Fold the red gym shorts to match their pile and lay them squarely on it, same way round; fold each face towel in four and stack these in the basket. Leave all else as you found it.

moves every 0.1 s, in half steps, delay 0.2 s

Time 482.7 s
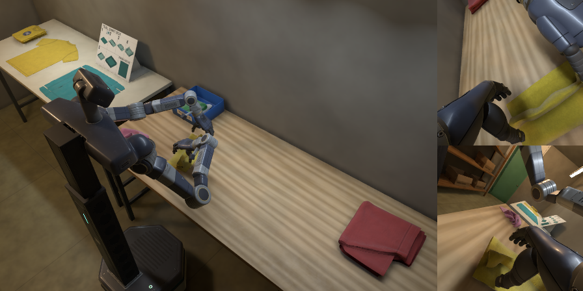C544 R434857602470594517418465546083t515498625i521596625m504596625r487596622l473594607e459831510 L457857642470594516418466546083t515503624i521405626m504404625r487404622l472403606e377808640

R503506497 L502504496506500507500
hold
hold
hold
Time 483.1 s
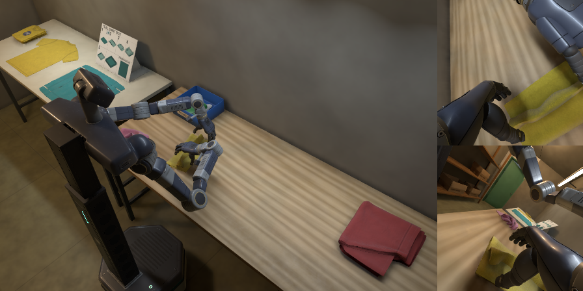C544 R436859601463591521421458544083t515498625i521596625m504596625r487596622l473594607e456833509 L458859641463590521421457544083t515503624i521405626m504404625r487404622l472403606e382805638

hold
L498500499
R496498505499500497500t500507500i500492500m500491500r500492500l500491502 L493500501497500497500t500492500i500507500m500508500r500507500l500504502
R491498511496500494500t500511500i500488500m500488500r500488500l500487502 L488498503495500491500t500488500i500511500m500512500r500511500l500507503
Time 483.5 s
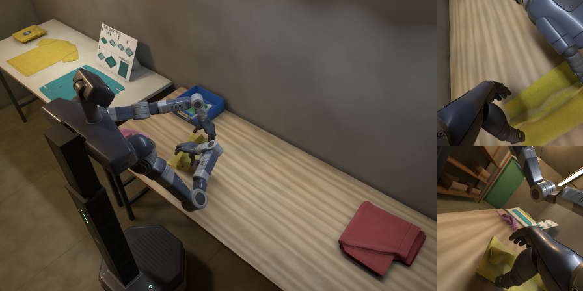C544 R436859601463591521421458544083t515498625i521596625m504596625r487596622l473594607e457833509 L458859641463590521421457544083t515503624i521405626m504404625r487404622l472403606e382806638

R486498516492500488500i500488500m500488500r500488500l500487501 L480498506494500489500t500489500i500511500m500512500r500511500l501508503
R483498519491500485500t500510500i500488500m500488500r500488500 L475498506491500485500t500489500i500511500m500512500r500511500l501511502e456526524
R483498519490500483500t500510500i500495500m500495500r500495500l499500499 L475498506490500483500t500490500i500509500m500505500r500510500l500512500e450528524
R481498518489500480500t500509500i500495500m500495500r500495500l499500500 L474500508489500480500t500497500i500505500m500505500r500505500
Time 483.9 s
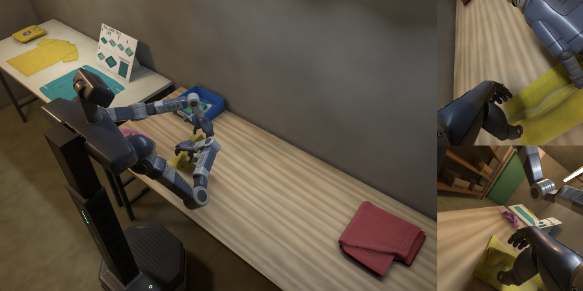C544 R434859604471594516418466546058t515509625i521582625m504582625r488583622l473579610e460831513 L455859642471594516418467546058t515490625i521417626m504417626r487416622l473413610e374811642

R481500518489500480500t500501500i500497500r500497500 L475500506487500479500t500498500i500503500m500503500r500504500l500502499
R483502514489500480500t501510498i500491499m500494499l500499500e527472532 L480500506487500479500t500501500m500501500l500501500
R486508511489500480500t500503500i500498500m500499500 L484508506488500482500t500494499i500505499m500502499
R489518506489500480500t500512498i500495499m500497499 L486520507490500483500t500497500i500501500m500501500l500501500
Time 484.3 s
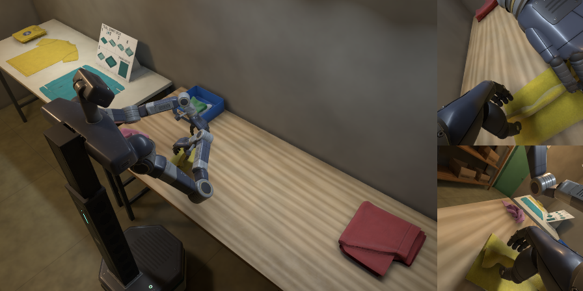C544 R431860608486599508414484548044t515517625i521575625m504576625r488577622l472579609e465826519 L451859644486599508414484548047t515485625i521423626m504423626r488423622l473420609e362819645

R489526504492500483500t499497500i500503500m500501500 L489528506491500485500t500495500i500503500m500502500
R492528503493500486500 L490528502492500488500t500501500i500498500m500501500
R494522499495500491500m500502501 L494520499495500491500t500501500
L496510498498500495500
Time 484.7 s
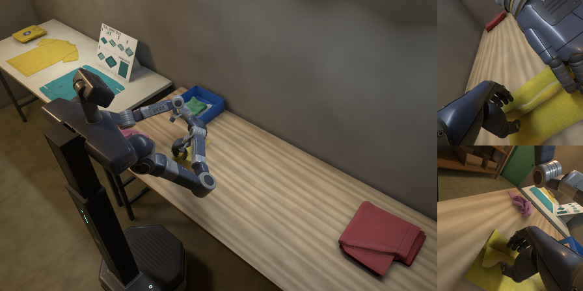C544 R429865609499600501413499548039t515521624i521575625m504575625r488577622l472579609e467823524 L449865645498600501413498549041t515481624i521426625m504424625r488424622l472422609e355826642

hold
L498498499
hold
Rt500504501i500496501m500495500r500495500l500496500 Lt500495500i500505500m500505500r500506500l500506500
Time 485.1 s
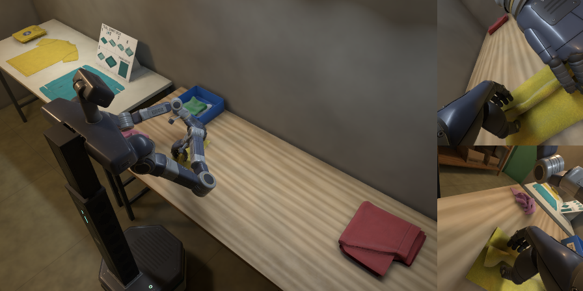C544 R429866609500600500413500548043t515518624i521576625m504576625r488577622l472579609e467823524 L449866645500600500413500549043t515482624i521424625m504424625r488424622l472422609e354827642

hold
Rt500505500i500496500m500495500r500495500l500495500 Lt500495500r500506500l500506500
Rt500505500i500493500m500495500r500495500l500495500 Lt500496500i500504500m500505500r500506500l500505500
Rt500505500m500495500r500495500l500495500 Lt500496500i500504500m500505500r500506500l500505500
